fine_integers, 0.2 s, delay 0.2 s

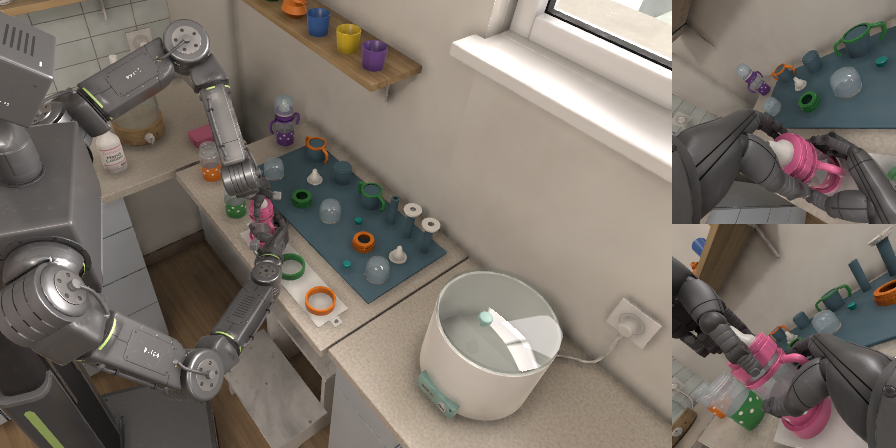R 458 189 72, -33 93 -14, 94 33 0, 52, tips 13 8 105, 17 72 105, 3 73 105, -11 72 102, -23 69 92. L 457 194 124, 0 0 -100, -43 -90 0, 67, tips 12 1 105, 20 -79 105, 5 -79 106, -8 -34 55, -18 -33 50. Base. Camera 314 -732 1028, 24 65 -72, 95 -30 5
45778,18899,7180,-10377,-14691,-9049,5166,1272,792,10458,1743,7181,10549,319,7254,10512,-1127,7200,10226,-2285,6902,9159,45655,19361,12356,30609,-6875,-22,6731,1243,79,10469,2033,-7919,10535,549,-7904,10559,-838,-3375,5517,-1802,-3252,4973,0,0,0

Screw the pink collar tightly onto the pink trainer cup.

45764,18878,7187,-10379,-14675,-9038,3671,1438,3396,10032,1765,5842,10428,340,6501,10407,-1049,6806,10241,-2278,6918,9157,45695,19309,12388,30577,-7018,-51,4781,1245,-1047,10470,2031,-6677,10534,549,-6673,10558,-843,-3366,5517,-1780,-3256,4979,-1,-9,-1
